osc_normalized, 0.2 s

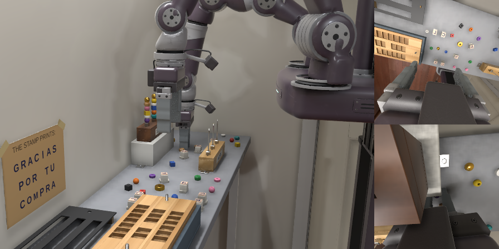R 439 -203 14, -1 0 -100, 4 -100 0, 26. L 386 282 206, 0 0 -100, 0 -100 0, 94. Base. Camera 183 1201 424, 17 -96 -23, -98 -18 2

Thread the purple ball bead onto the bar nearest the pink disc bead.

[0.000, 0.000, 0.000, 0.000, 0.004, 0.000, 0.80, 0.000, 0.000, 0.000, 0.000, 0.000, 0.000, -1.00, 0.000, 0.000, 0.000]
